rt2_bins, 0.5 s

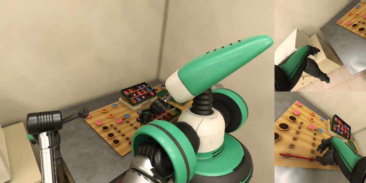R 397 -67 84, 1 0 -100, 97 -25 1, 15, tips 15 32 125, 24 62 126, 6 61 126, -10 40 66, -21 39 60. L 334 428 247, 0 0 -100, -100 0 0, 96, tips 15 12 123, 21 -106 124, 4 -106 125, -13 -107 122, -28 -104 102. Base. Camera -135 485 689, 66 -60 -45, -65 -76 6

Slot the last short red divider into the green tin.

0 118 162 113 127 129 182 216 128 128 128 128 128 128 128 128 128 128 128 128 128 128 128 128 128 128 128 128 128 0 128 128 128 128 128 128 128 128 128 128 128 128 128 128 128 128 128 128
